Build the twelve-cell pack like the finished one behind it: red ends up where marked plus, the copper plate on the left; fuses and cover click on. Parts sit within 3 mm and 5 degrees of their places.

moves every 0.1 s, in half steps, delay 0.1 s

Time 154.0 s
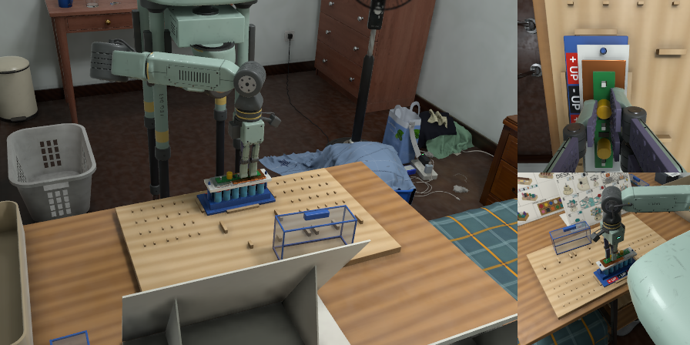C531 R499679544500600500540500408013e411620566

R500498500
hold
R500500500
R500500500500500500510
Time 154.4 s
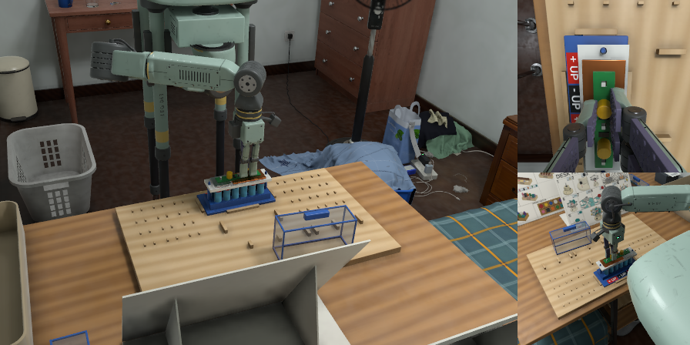C531 R499679544500600500540500408013e411620566

R500500500500500500509
hold
hold
R500498500
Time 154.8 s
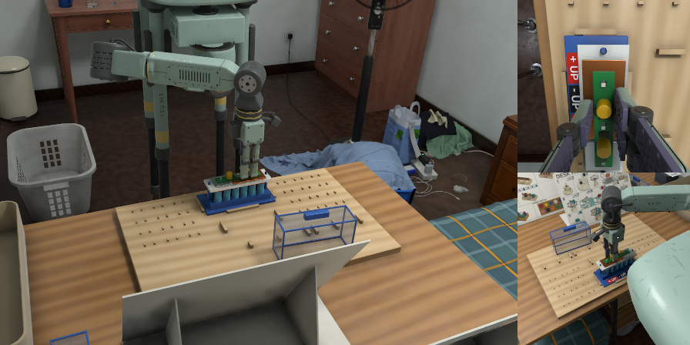C531 R499679544500600500540500408022e411620566

R501472498
R503442495
R513416483
R527398469500502500504
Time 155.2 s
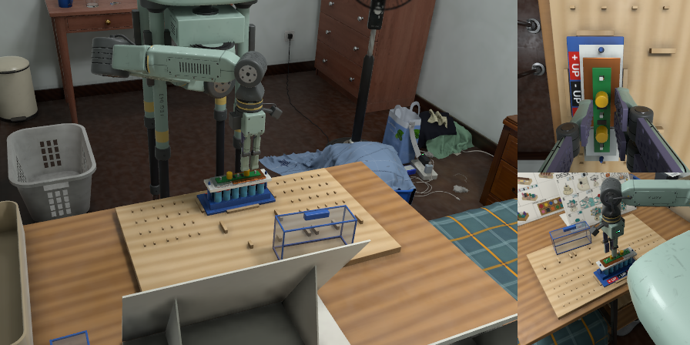C531 R500671544500600500540500408022e412617567

R544402450e560476465
R556420434500502500500e575494448
R568448420500504500500
R576468411500504500500
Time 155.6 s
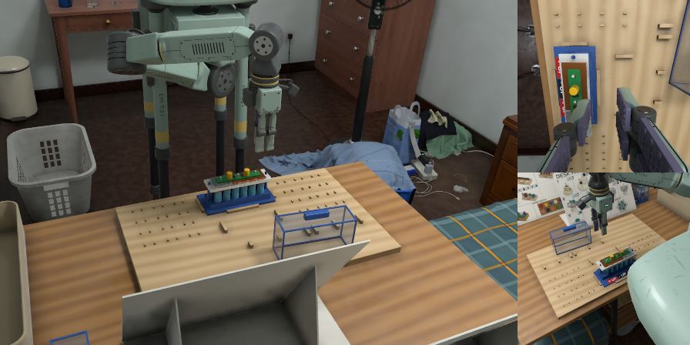C531 R508653534500600500539500408026e424612560

R580492408500506500500
R579512406497506501500
R578532407497506501500
R576546411498506499500
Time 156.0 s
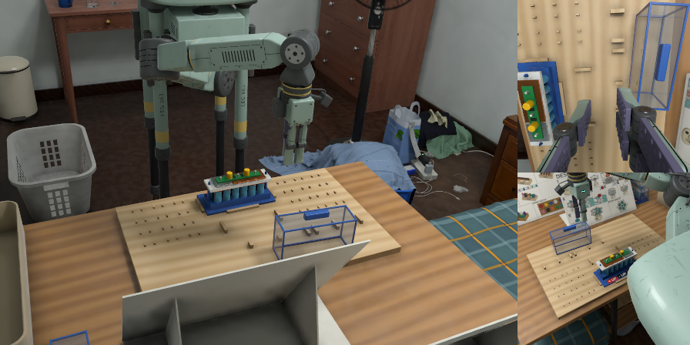C531 R527650512500600501535501406026e445611551

R564558425498506499500
R551570438
R533566459496502500500
R518556479496502500500
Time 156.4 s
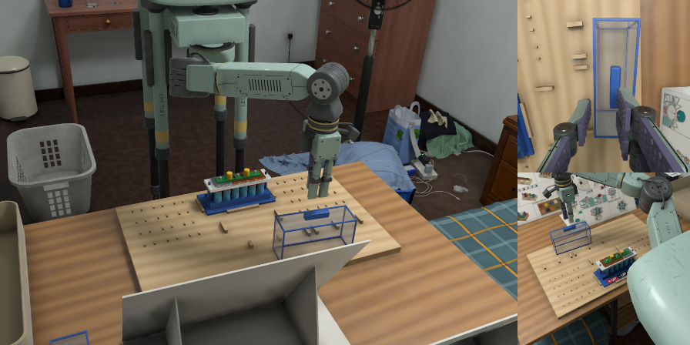C531 R539662497500600501532501405026e464619544

R505534492
R502514497
hold
hold
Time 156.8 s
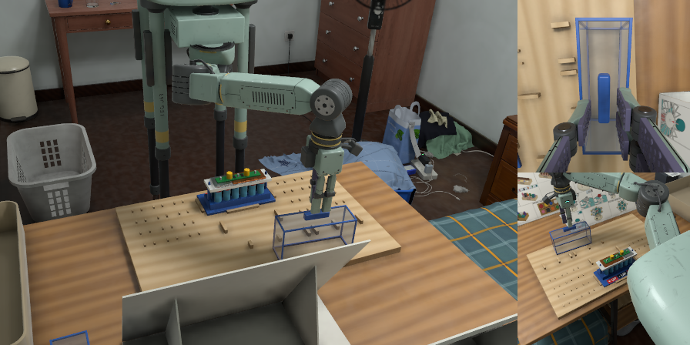C531 R541668495500600500531500405026e465622543

R501520498
R501538498
R501538498
R498526499
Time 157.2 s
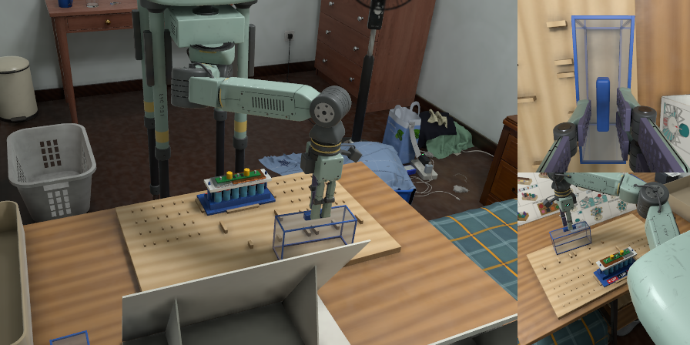C531 R541673495500600500531500405026e465624542

R498512499
R500504500500500500474
hold
R500500500
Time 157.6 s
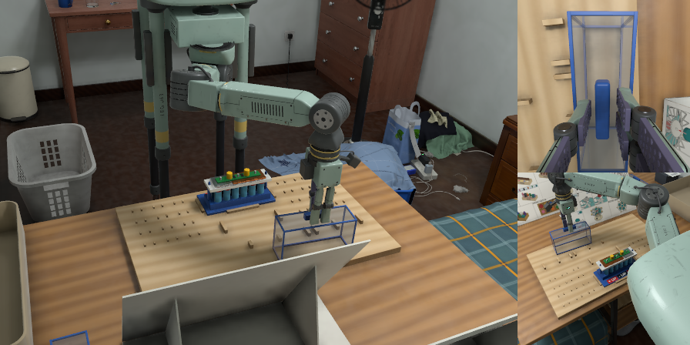C531 R541676495500600500531500405024e464626542

hold
hold
hold
hold
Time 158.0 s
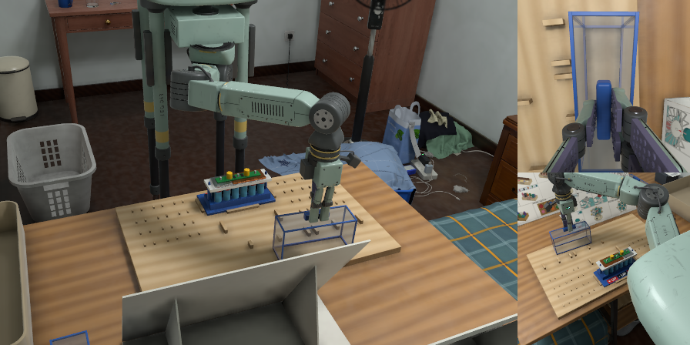C531 R541676495500600500531500405014e464626542

hold
hold
R500490500
R496478502
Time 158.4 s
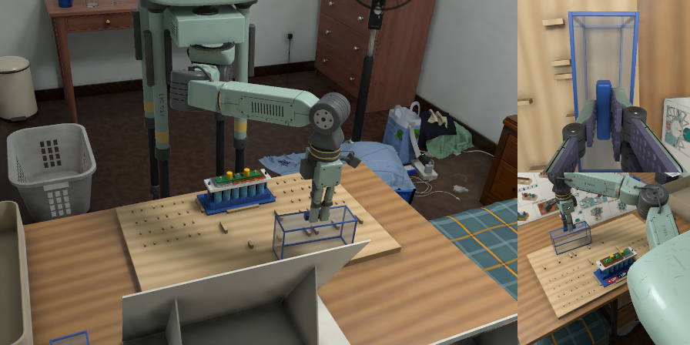C531 R541675495500600500531500405013e464626542

R484452518500498500500
R465428537500496500500
R446418556
R432424566501496498500
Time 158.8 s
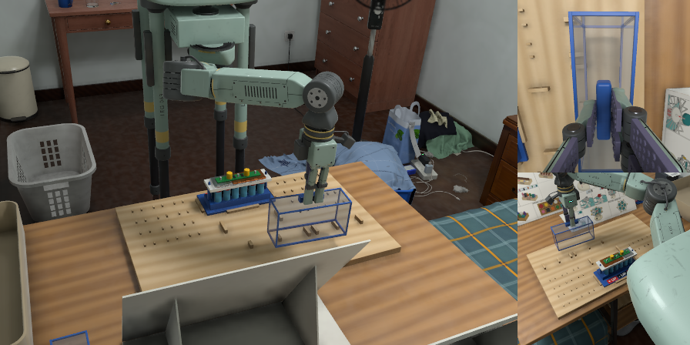C531 R536664500500600499533499406013e460621544

R424430575503496499500
R420436582502496501500
R419446583502496501500
R415454586502496501500
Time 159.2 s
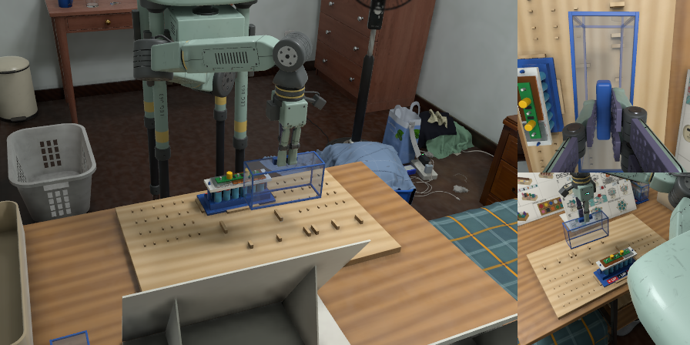C531 R519650517501600499535499407013e441612552

R415468586503496502500
R414484587503494502500
R425514578
R440542561502496501500
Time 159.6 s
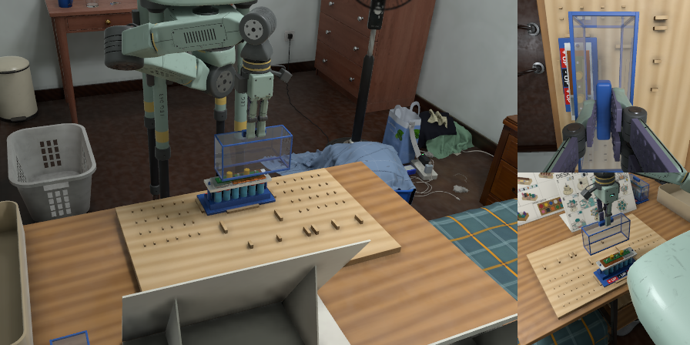C531 R501644535500600499539499408013e421610563

R462554537
R484550518
R497530505
R500508500
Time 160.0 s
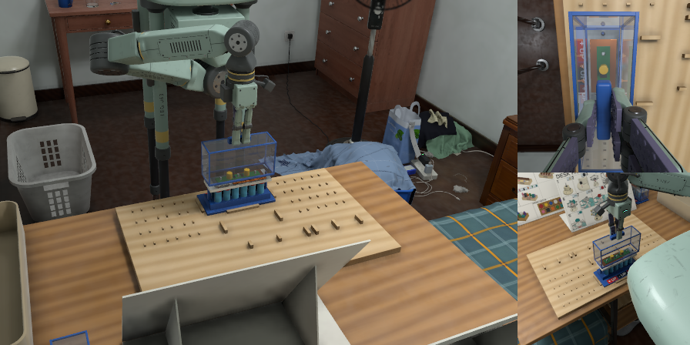C531 R494654542500600499540499408013e410616569

R500500500
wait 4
R500500500
R500504500
R500508500
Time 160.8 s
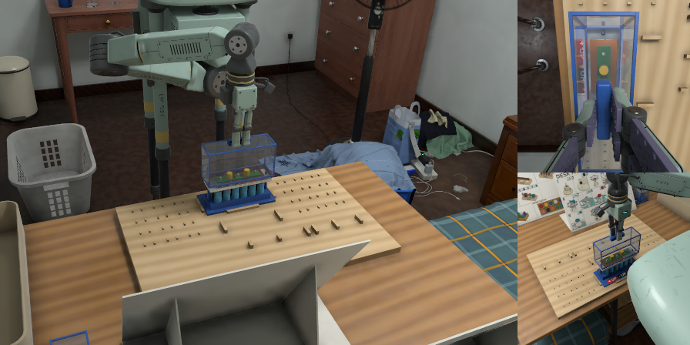C531 R494656542500600500540500408013e410617569

R500508500
R500508500498500499500
R500510500
R500510500
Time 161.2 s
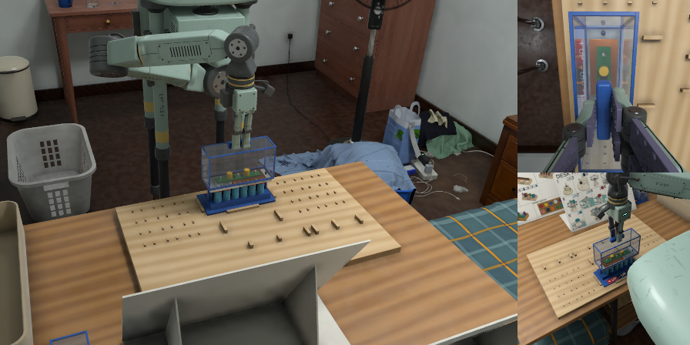C531 R494658542500600499540499408013e410618569

hold
hold
R500516500
R500532500
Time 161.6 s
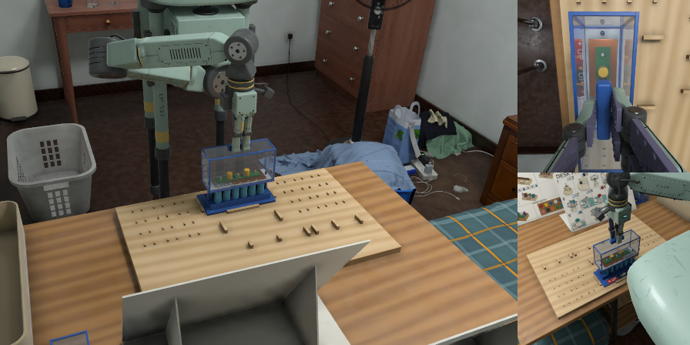C531 R494659542500600499540499408013e409619569

R500538500
R500536500
R499532502
R500526500
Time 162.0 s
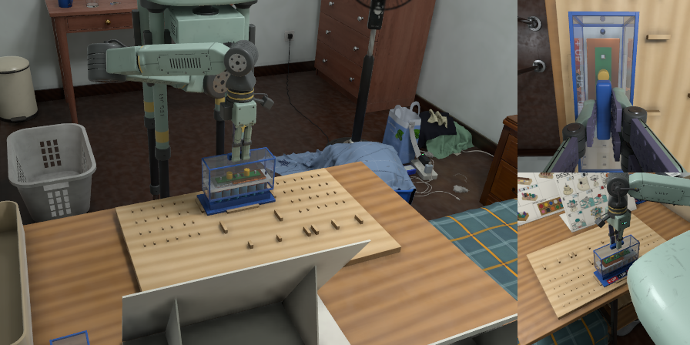C531 R494667542500600499540499408013e408622568

R500522500
R500518500
R500516500
R500518500
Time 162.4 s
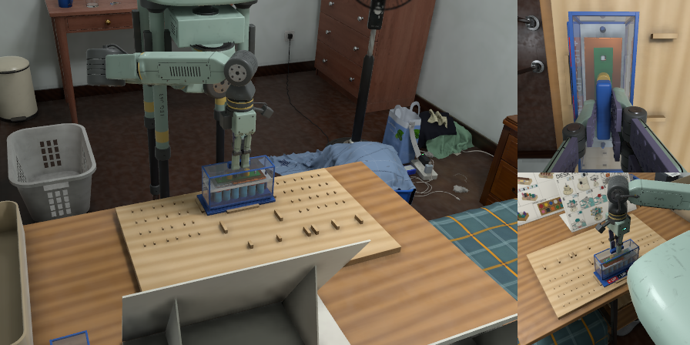C531 R494672542500600499540499408013e408625567

R500520500
R500526500
R500528500
R501524498
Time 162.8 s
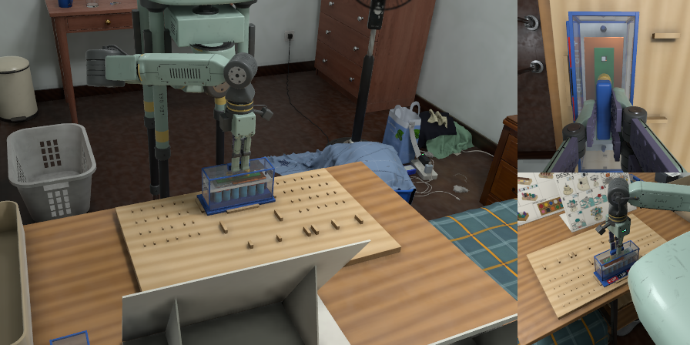C531 R494674542500600499540499408013e407625567

R501514498
R501502498
R500500500
R500498500
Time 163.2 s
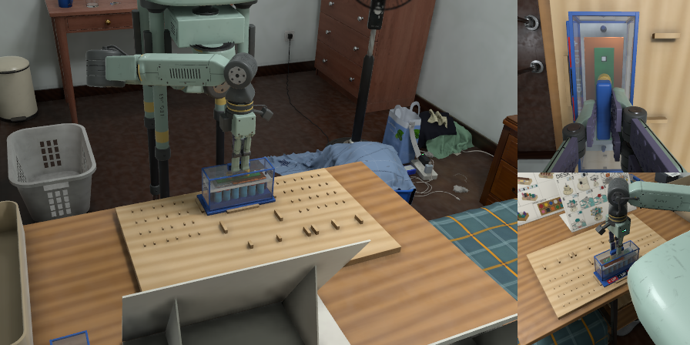C531 R494674542500600499540499408013e407625567

hold
hold
R501500498502500501510
R501498498502500501536
R500488500
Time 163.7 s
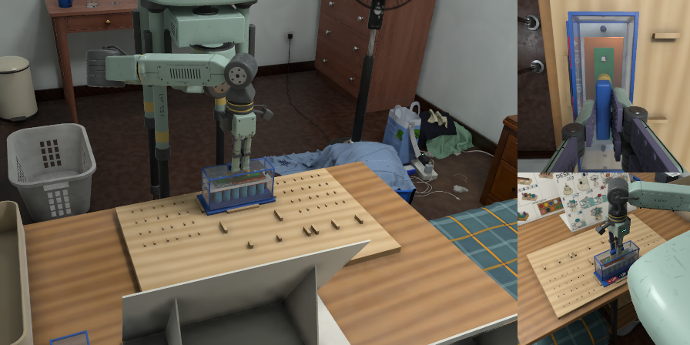C531 R494674542500600499540499408015e408625567

R499474502
R499452502
R498432503
R494418513
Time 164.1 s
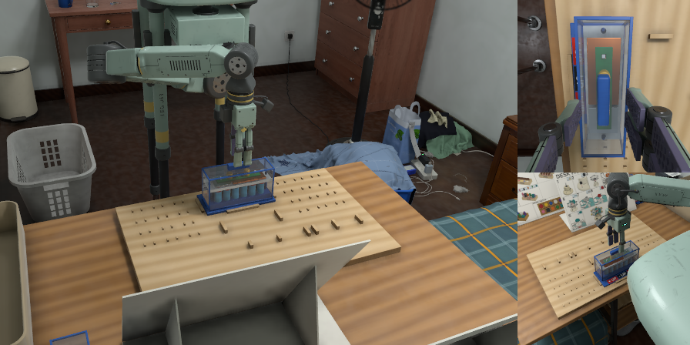C531 R494666542500600499540499408049e408622568

R489408524500500500500
R484412537e495458530
R481422545e490464534
R480442546e488476530
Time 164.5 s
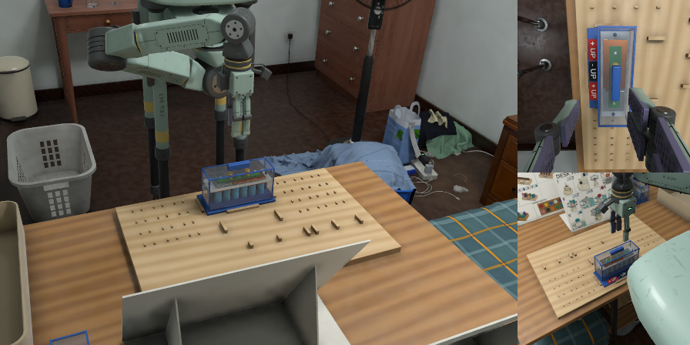C531 R491647549500600499540499408050e408614572

R481462540e487488525
R488482523e491494514
Re497498505
hold
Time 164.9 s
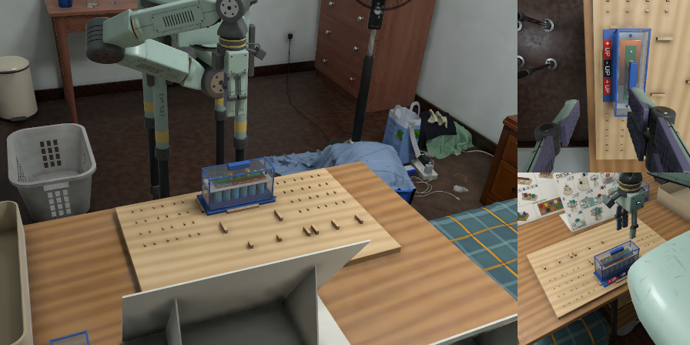C531 R488639555500600499540499408050e406610578

hold
hold
hold
hold
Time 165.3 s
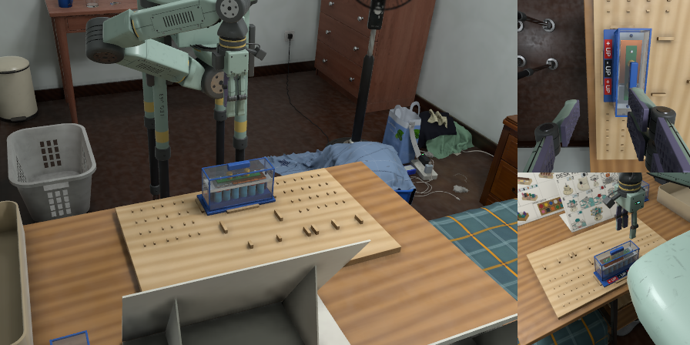C531 R488640555500600499540499408050e406610578

hold
hold
hold
hold
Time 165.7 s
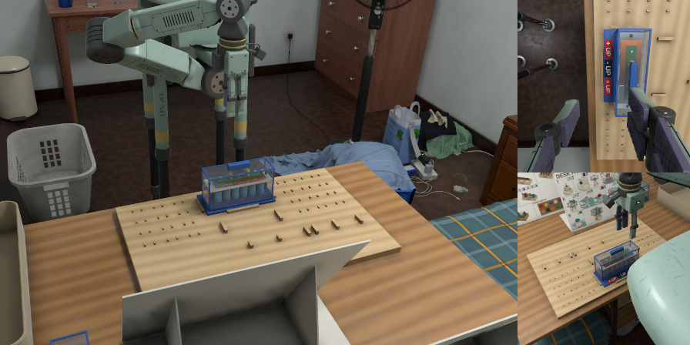C531 R488640555500600499540499408050e406610578

done
